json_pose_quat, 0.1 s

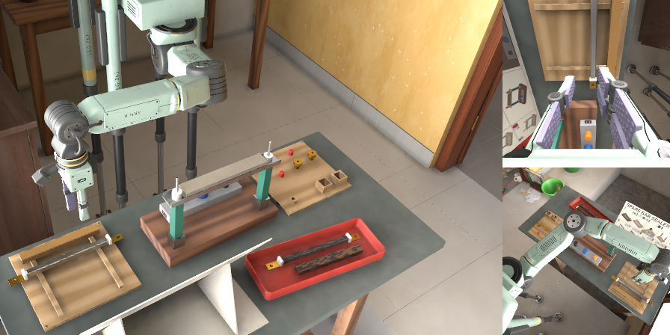R 608 -438 190, 0 1 -100, -100 -1 0, 32. Base. Camera 1525 -690 1166, -58 46 -67, 55 83 10
{"arm": {"position": [0.608, -0.438, 0.190], "rotation": [0.002, -0.711, 0.703, 0.004], "gripper": 0.032}, "base": [0.000, 0.000, 0.000]}

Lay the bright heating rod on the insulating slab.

{"arm": {"position": [0.596, -0.463, 0.143], "rotation": [-0.001, -0.714, 0.700, -0.002]}}
